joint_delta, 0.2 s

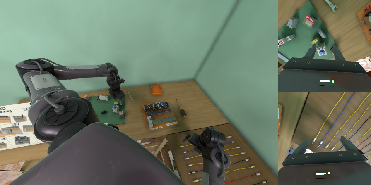R joints 0 -3 -15 102 -10 -103 25, 431 -102 60, 0 0 -100, 0 -100 0, 110. L joints 86 96 -106 108 -70 -6 -69, 325 480 118, 0 0 -100, 17 -99 0, 58. Torso joints 805. Base. Head 43 48. Camera 111 57 714, 49 45 -75, 68 -73 0

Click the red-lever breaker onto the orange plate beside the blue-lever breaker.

R500500500501500499500500 L538537470437498518479500 B500500500
